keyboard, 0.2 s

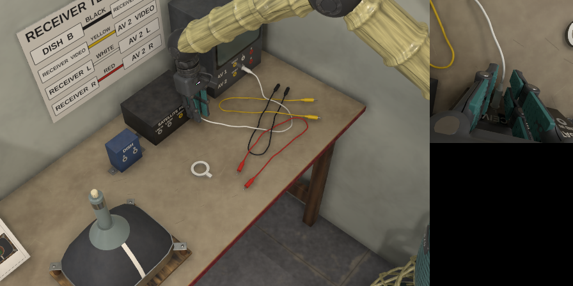R -84 1058 1006, 10 99 -10, -68 0 -73, 22. Base. Camera 1119, -2 77 64, 100 3 0

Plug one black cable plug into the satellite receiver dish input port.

> d2 r3 s1
